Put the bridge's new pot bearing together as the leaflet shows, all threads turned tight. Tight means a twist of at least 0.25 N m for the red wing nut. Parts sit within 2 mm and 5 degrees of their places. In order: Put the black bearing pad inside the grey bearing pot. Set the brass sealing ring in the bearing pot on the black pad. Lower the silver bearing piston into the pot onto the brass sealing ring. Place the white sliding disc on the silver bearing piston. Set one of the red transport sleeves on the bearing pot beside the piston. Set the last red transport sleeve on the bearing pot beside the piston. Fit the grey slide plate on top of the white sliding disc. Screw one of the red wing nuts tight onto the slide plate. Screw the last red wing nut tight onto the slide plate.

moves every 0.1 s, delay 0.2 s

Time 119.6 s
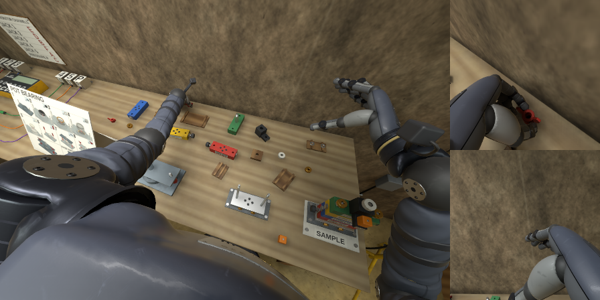C557 R557569322447553566549456575096t515488623i521606624m504606625r487607622l472604602e594620231 L446668433532590530569500428011t515471625i515435626m506457575r490460566l479461560e441606322

Lt500498499i500503499
Lt500493498i501507498m500500499r500500499l500500499
Lt501487496i502512496m500500497r500500497l500500497
Lt500484495i502514496l501500497
Lm500500497r500500497
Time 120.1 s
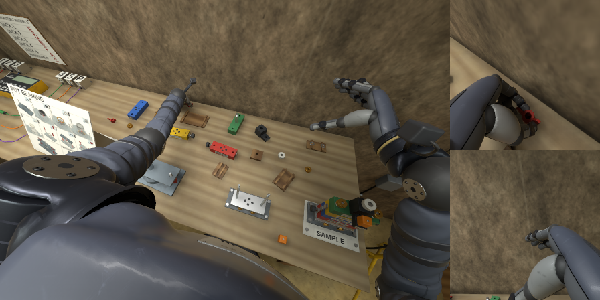C557 R557569322447553566549456575096t515488623i521606624m504606625r487607622l472604602e594620231 L446668433532590530569500428008t516470625i515437626m506456574r490460566l479461559e441607322

Lt500484495i502514495m500500497r500500497l501499497
Re516491495 Lm500500497
Re530481491 Lm500500497r500500497l500500498
Re535475489 Lm500500497r500500497l500500498
Re533474490
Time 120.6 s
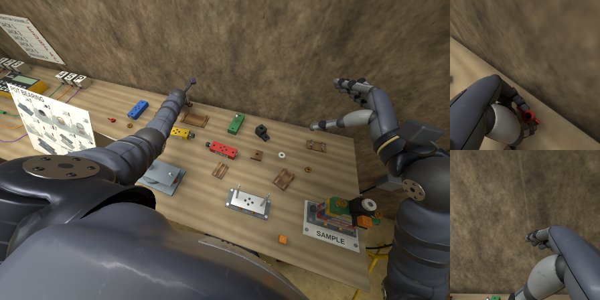C557 R557569322447554566549456575096t515488623i521606624m504606625r487607622l472604602e597618230 L446668433532590530569500428007t515469624i515438625m506456569r490460561l479460555e441607322

Re531472491 Lm500500497r500499497l500499498
Re529471492 Lt501487496i502513496m500500497l500499498
Re521477494 Lt501485496i502514496m500500497
Lt501486496i502513496m500499498r500499499l500499499
Lt501485495i503514495m500499498
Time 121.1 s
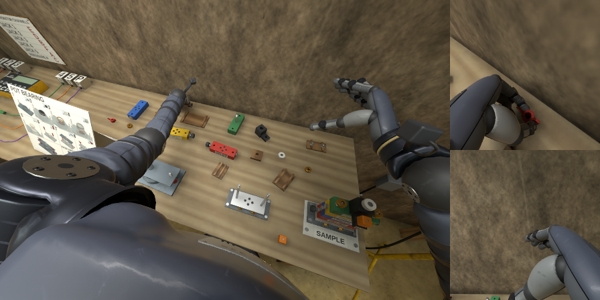C557 R557569322447554566549456575096t515488623i521606624m504606625r487607622l472604602e614604225 L446668433532590530569500428007t515469624i515438625m506456565r490459557l478459552e441607322

Lt501487496i502513496r499499499
Lt501486496i502514496r499499499
Lt501485495i502514495r499498499
R500493500 L500493500
R500480500 L500480500500501500500t501487496i502513496r500499500
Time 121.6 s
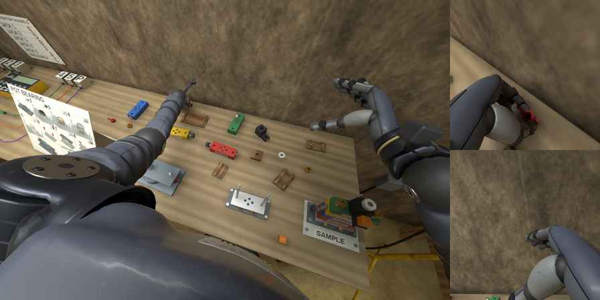C557 R557569322447553566549456575096t515488623i521606624m504606625r487607622l472604602e616602225 L446668433532590530569500428007t516468624i516437625m506455562r490458556l478458551e441607322

R501467500 L503471491501504500500t501492498i501508498
R502458500 L508472475501509500500t501493498i501507498m500500501r500500501
R511470502 L513476462500512500500i501508498m500500502r500501501l501500501
R524499504e511491481 L516478456500514500500t501491498i501510497m500500501
R535523507 L518480453500514499500t501489497i501511497
